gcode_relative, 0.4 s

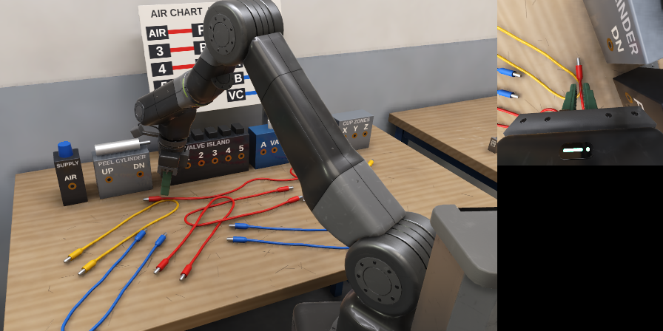R 556 405 40, 0 19 -98, 100 -1 -1, 13. Base. Camera -433 259 642, 88 -6 -48, -6 -100 2

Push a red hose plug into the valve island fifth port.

G91 G1 X-0.4 Y-1.0 Z-20.6 A-0.1 B0.2 C-0.5 S28.6
